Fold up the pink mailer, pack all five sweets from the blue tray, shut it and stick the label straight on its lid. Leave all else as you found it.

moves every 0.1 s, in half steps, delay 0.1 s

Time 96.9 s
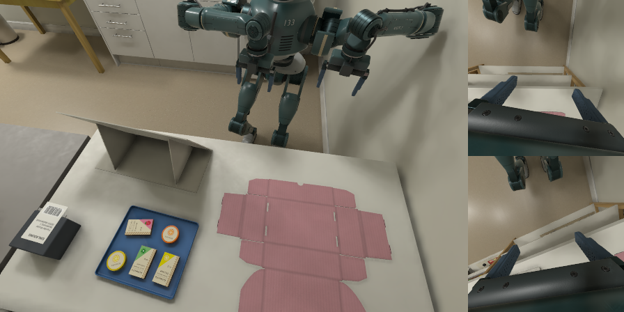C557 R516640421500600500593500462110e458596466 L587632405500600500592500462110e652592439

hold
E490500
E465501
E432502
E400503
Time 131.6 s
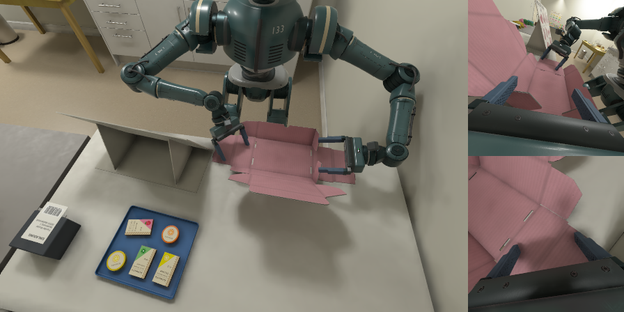C557 R499682375536581454421500439108e407628421 L568659355405523519518491598108e645626413

L499516514
L503510526
L505508535504500498500
L507510535506500499497
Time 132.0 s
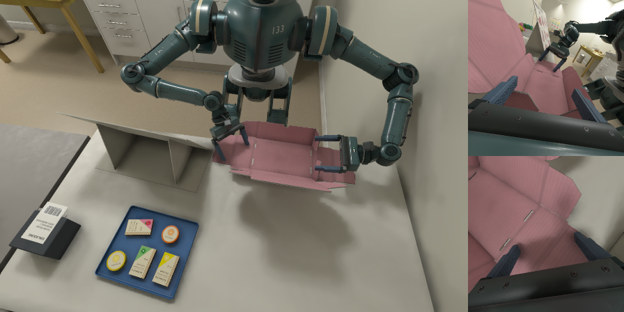C557 R499682375536581454421500439108e407628421 L567660359404521519517491598108e645627415

L509514535506500499500
L507520531504500498486
L502522518500500498500
L500522502496502498476
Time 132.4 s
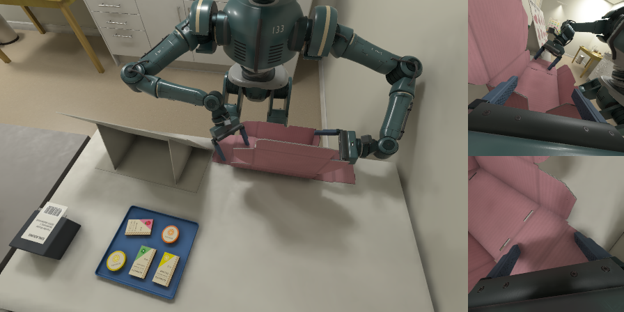C557 R499682375537581454421500439108e408628421 L568662366404520519517490598105e648624420

L499518494
L497518494498502498479
L497518494498502500500
L497518494494502499483
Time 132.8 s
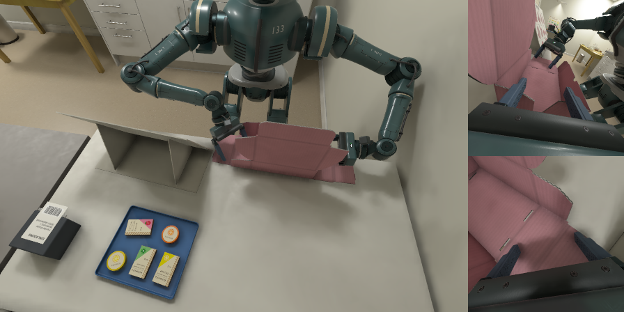C557 R499682375537581454421500439108e407628421 L568663365404520519518492598070e648626419

L497520492490502499500
R498532500 L497520494486502501492
R498514500 L498522496
R498492500508502501460 L498524498496502498496
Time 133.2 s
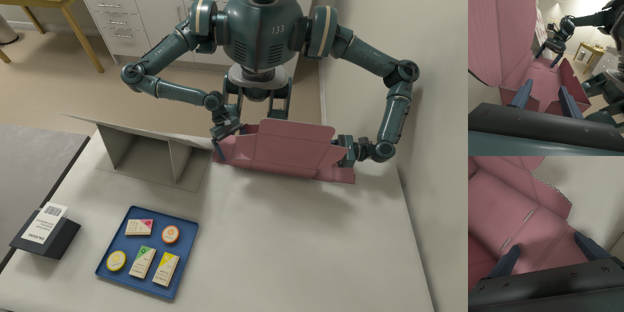C557 R499681375536581454421500439108e408628421 L567665364404520519519500598051e647627418

R492476497506506497460
R487462493503512488460
R483458488504518482460e478480522
R482454482502522478460e478478524
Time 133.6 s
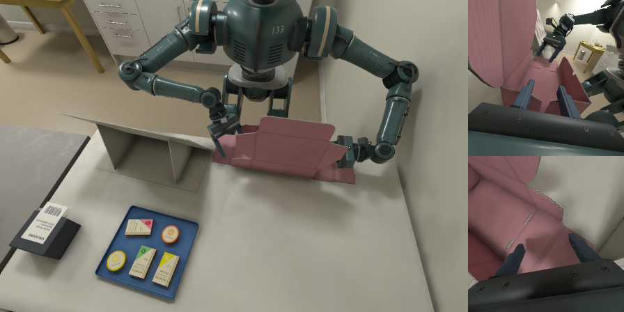C557 R496675374538580454417508445079e405625423 L567665364404520519520501598046e647628418

R487456473502524476460e484490521
R491464465502524476460e491496513
R500474456504522476460e498506504
R505480448504520474460e504508496
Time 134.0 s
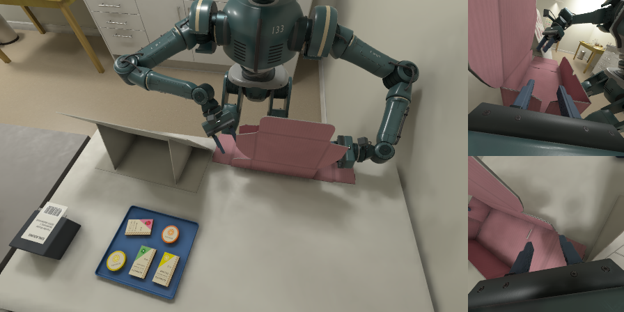C557 R494668368542575449412521458047e402623426 L567665364404520519520501598046e647627418

R509486453504518478460
R510492461502514482466
R506496476
hold
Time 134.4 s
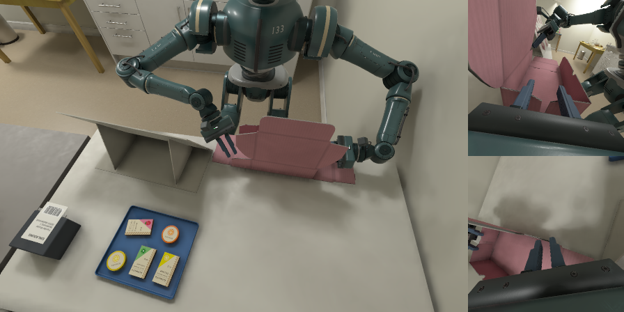C557 R496665359547570446412536469011e404625425 L567665364404520519520501598045e647628418

R500502498500500500500
hold
R502504496
R514516479502498502500
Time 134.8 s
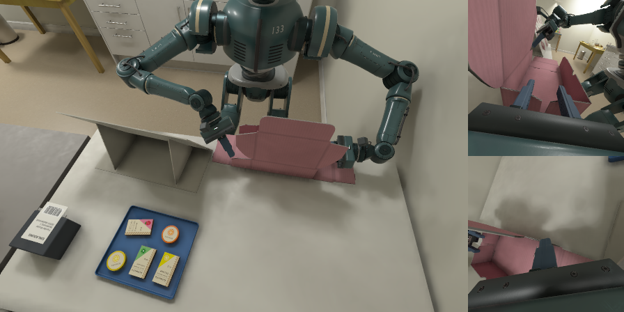C557 R496664359547569445412536470000e404625425 L567665364404520519520501598045e647628418

R526532464504496502500
R527544470
R523552492502496502500
R520560524500488504500
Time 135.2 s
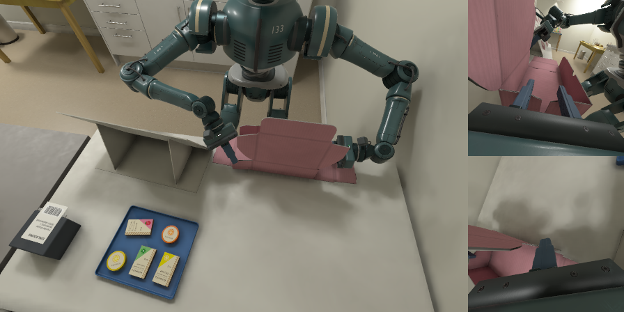C557 R498667353547568444412534467000e408627420 L567665364404520519520501598047e647627418

R523568552497474508500e495518516
R536580570486450517500e493510513
R503504494502500500510 L503504494500500500500
R490504475506512499505
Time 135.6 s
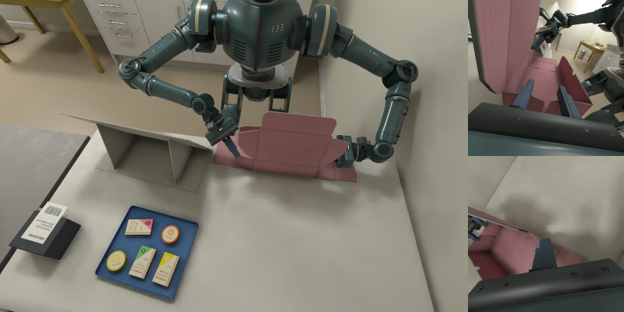C557 R501667360554564445417529453000e405627424 L567666365404520519520501598047e646628418

hold
hold
hold
hold
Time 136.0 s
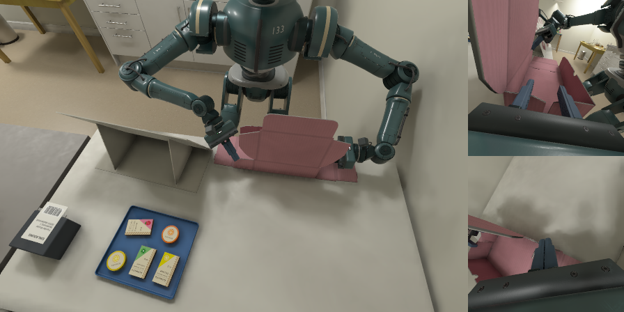C557 R500667357552565444415531458000e406627423 L567665364404520519520501598048e647628418

R486500495512498525500
R477500490520498544500
R488508483515500534500 L500504500
R504524482
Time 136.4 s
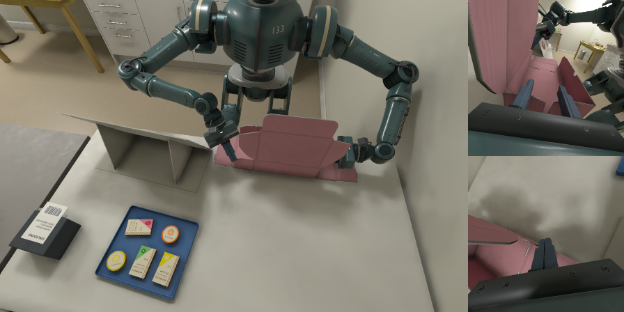C557 R497667355538578450410518459000e408622418 L567665364404520519520501598047e647627418

R510532481502500502500
R514530483
R509518489
hold
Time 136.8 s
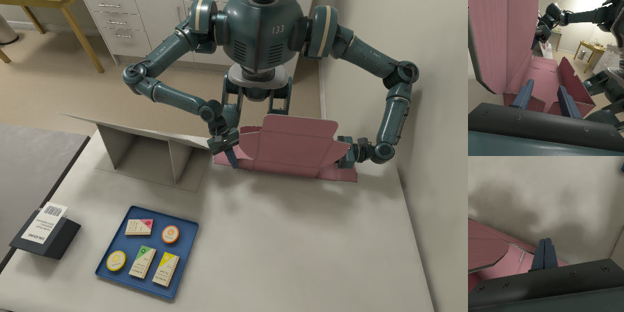C557 R499673352537579451410517460000e413624414 L567665364404520519520501598047e647627418

hold
hold
hold
R500502500
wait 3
R507502511499502490500
R514502523496498482500e482510522
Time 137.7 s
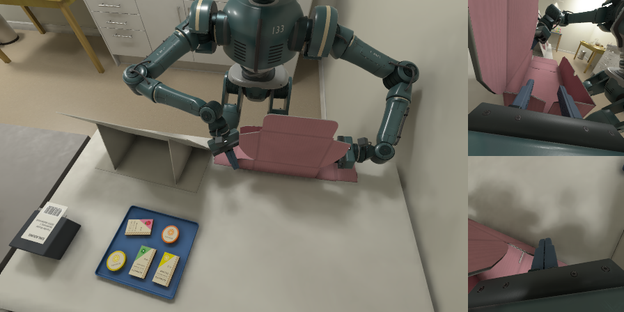C557 R499673351537579451410517460000e413624414 L567665364404520519520501598047e647627418

R514508538491478487500
R516514548484456496500
R527522557474438500500
R539528558464432501500e484502521
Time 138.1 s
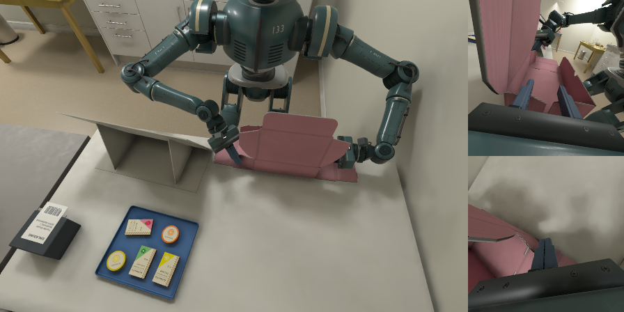C557 R502674358550573453418521446000e408625419 L567666364404520519520501598047e647627418

R552538545466436503500
R568536525469448505500
R572518505482476504500
R565510492494506503500
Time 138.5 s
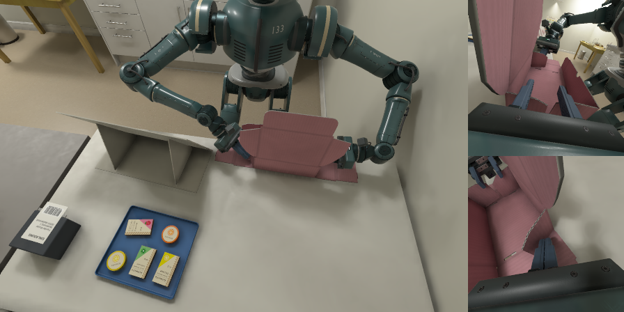C557 R512679367568563462449503414000e409626419 L567666364404520519520501598047e647627418

R552502479500522500500
R541498470500526500500
R529498467500526500500
R521498468498526500500
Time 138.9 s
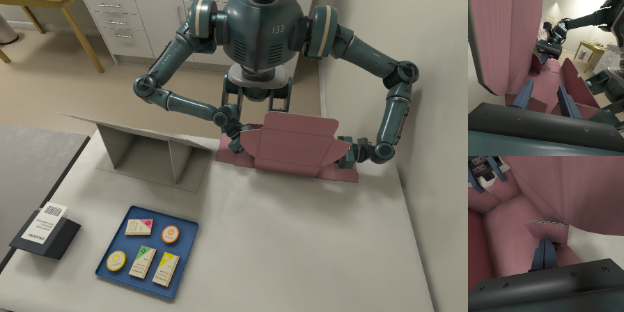C557 R523680364563562455442500419000e418637415 L567666364404520519520501598047e647627418

R511500473498522500500
R504500484
R486502517500486500500
R463502549500464500500e438444518
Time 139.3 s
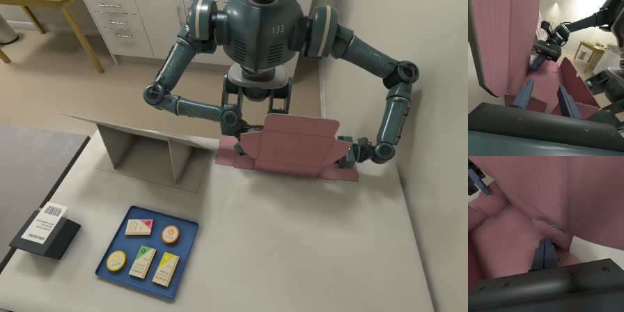C557 R526680359556562446431499428000e425643413 L567666364404520519520501598047e647627418

R435502550502456500500
R416498538502460500500
R409480546505464509500
R409462566508466519500e440380538
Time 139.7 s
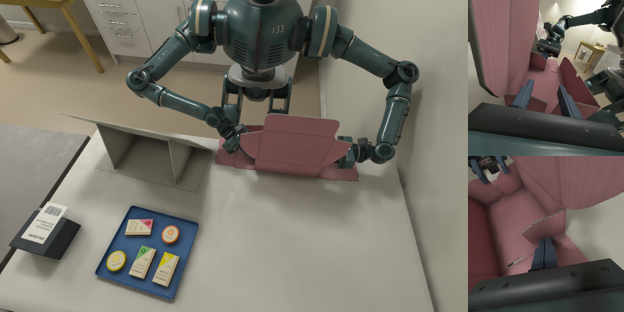C557 R515680368568563463452500412000e410628418 L567666364404520519520501598047e647627418

R420470597510468521500e446414555
R432494620508472519500e449454571
R460512625507478513500
R485514611503486506500
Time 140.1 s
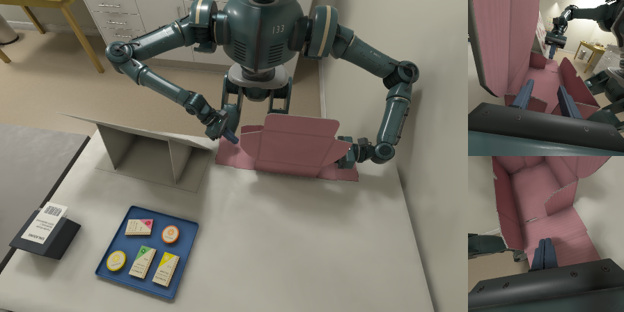C557 R498675386566573481472499404000e399611429 L567666364404520519520501598047e647627418

R499510572502492502500
R501504530
hold
hold
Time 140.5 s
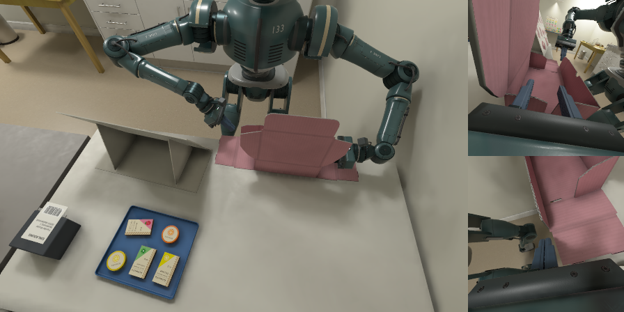C557 R496677401565575485479499402000e395612437 L567666364404520519520501598047e647627418

R513510527500498498500
R530518547500500496500
R558520526500510496500
R576514479498518496500
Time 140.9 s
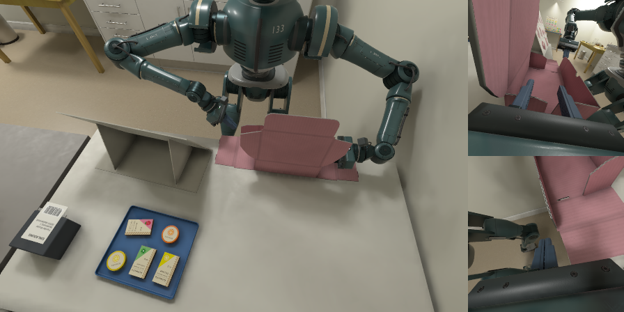C557 R499679406566574486479500402000e395614436 L567666364404520519520501598047e647627418

R556504443499506492500e538520437
R515492429499488490500e523450450
R497486425497478490500e521422454
R506488434497476490500e520456464
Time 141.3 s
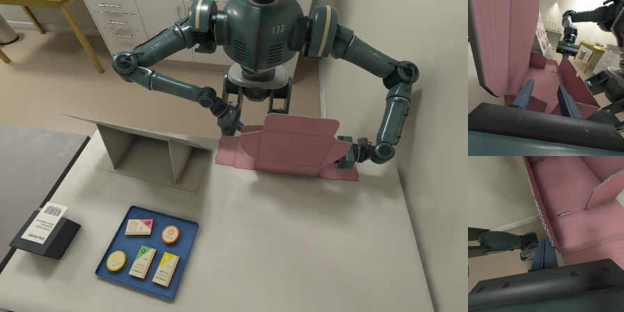C557 R509680396570570486479501402000e403613422 L567666364404520519520501598047e647627418

R521490444497474488500e523514474
R541492452497474486500e529550475
R556494463499472488500
R562496478501474492500
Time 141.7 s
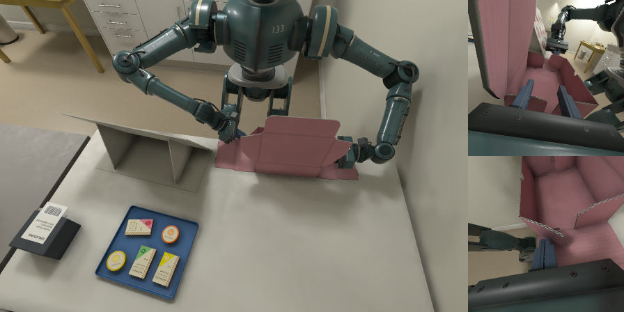C557 R513678386576565496495500400000e407617418 L567666364404520519519501598047e647627418

R561498494500476496500
R553502509500478500500
R547504517498478500500
R538506522500478500500
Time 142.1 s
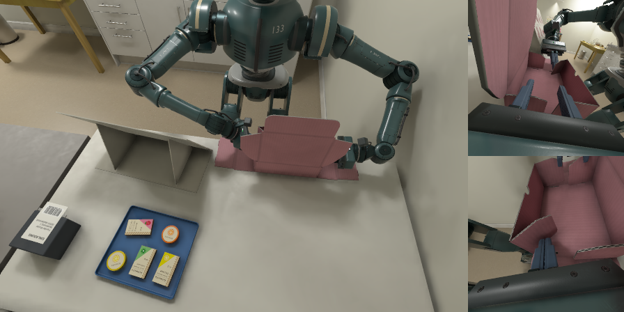C557 R525678384578562510513501401000e417623410 L567665364404520519520501598047e647627418

R528506523500480500500
R518504520500484500500
R503502508500494500500
R474498481500516500500
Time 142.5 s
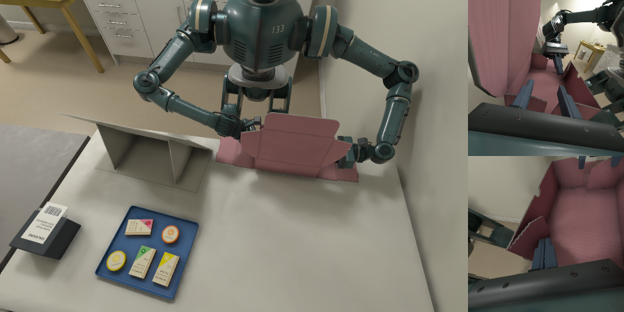C557 R531679389575562522527500404000e423626406 L567665364404520519520501598047e647627418

R443494462500534500500
R418494472500540500500
R404494497499538506500e420450563
R390484518500530522500e428422561
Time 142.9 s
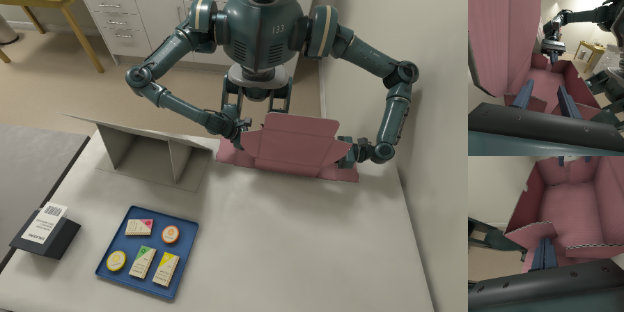C557 R521678384578562507509500400000e414623413 L567665364404520519520501598047e647627418

R385474525501522536500e440408559 L500504498498500500500
R391476526496510540500e452424558 L500504496484504502500
R405484525486494537500e463446555 L499504494476506504500
R427498523471466527500e474476546 L498504496482504502500
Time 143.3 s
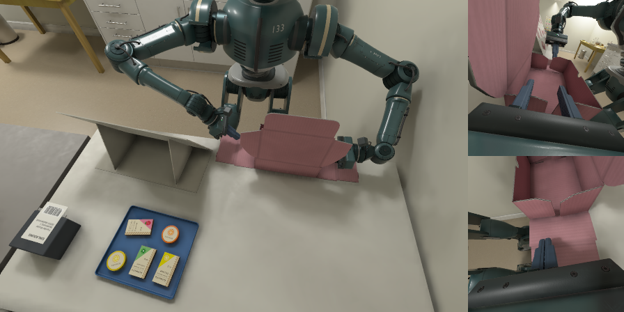C557 R498674388564577494492498400000e401607425 L567666363404520519521506598047e646627418

R448508521460440518500
R460516518456428514500
R462516520454424514500
R464516521454422514500
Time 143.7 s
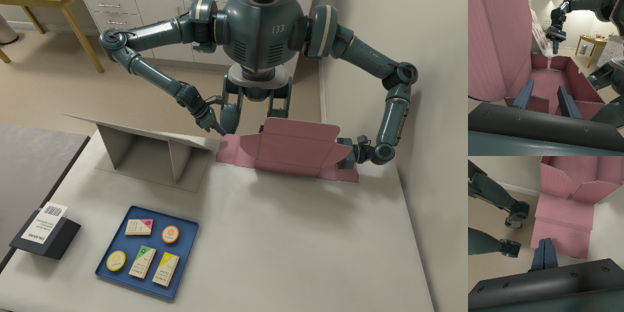C557 R486674393555583493527474407000e396605435 L567666363404520519522514596047e646628417

R464516519455422512500e489502531
R464516519455422512500
R464514517457426512500
R470512515463438510500
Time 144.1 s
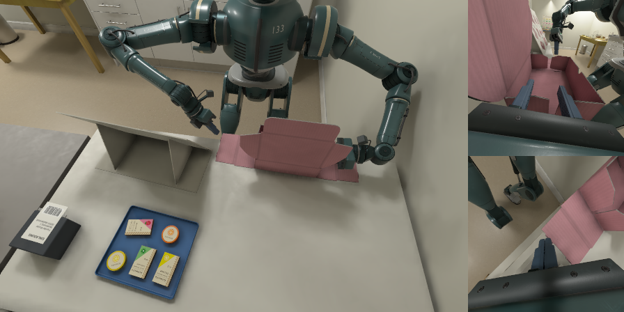C557 R478678397551586494572453449000e393606442 L567666363404520519522514596047e646628417

R479510512471454507500
R489506507486476503500
R496502502496492502500
hold
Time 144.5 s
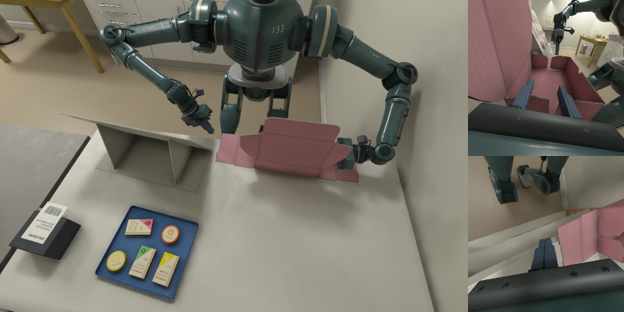C557 R474679399549587492586450486000e391607447 L567666363404521519522514596047e646628417

hold
R520526496500504500500
R539550494500506500500
R547556494e524516436
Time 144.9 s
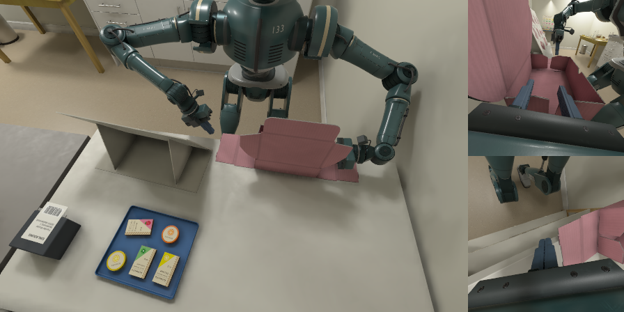C557 R475681399549587492586451486000e391608445 L567666363404521519522514597047e646628417

R541542492500502500500
R529522495
R518500498
R512466497
